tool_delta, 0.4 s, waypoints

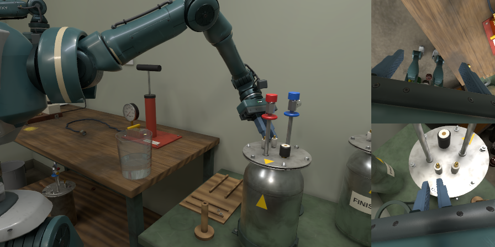R 248 245 679, 29 73 -62, -91 0 -42, 15. L -549 56 982, 0 100 0, 99 0 11, 110. Base. Camera 1231, 0 29 96, 100 0 0

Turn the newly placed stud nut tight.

R489493491499500500499 L500500500 B500500499
